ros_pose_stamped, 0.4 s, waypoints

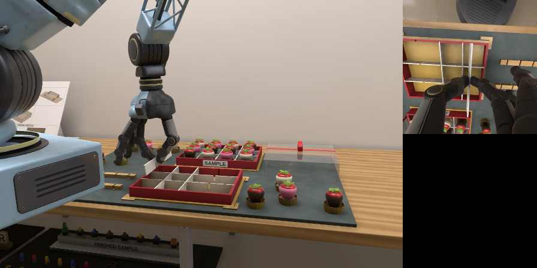R 492 46 101, 1 -2 -100, -33 94 -3, 0, tips 0 -12 175, 30 97 175, 0 8 178, -30 98 175. Camera -206 -567 353, 81 54 -21, 55 -83 -2
pose: {position: {x: 0.4917, y: 0.0459, z: 0.1008}, orientation: {x: -0.168, y: 0.986, z: -0.013, w: 0.002}}
gripper: {position: 0.0000}
thumb: {thumb_x: 0.0000, thumb_y: -0.0116, thumb_z: 0.1752}
index: {index_x: 0.0303, index_y: 0.0966, index_z: 0.1753}
middle: {middle_x: 0.0000, middle_y: 0.0079, middle_z: 0.1778}
ring: {ring_x: -0.0303, ring_y: 0.0981, ring_z: 0.1749}

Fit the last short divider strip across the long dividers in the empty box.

pose: {position: {x: 0.5263, y: -0.0514, z: 0.0938}, orientation: {x: -0.168, y: 0.984, z: -0.050, w: 0.012}}
thumb: {thumb_x: 0.0000, thumb_y: 0.0034, thumb_z: 0.1681}
index: {index_x: 0.0303, index_y: 0.0946, index_z: 0.1763}
middle: {middle_x: 0.0000, middle_y: -0.0174, middle_z: 0.1644}
ring: {ring_x: -0.0303, ring_y: 0.0941, ring_z: 0.1759}
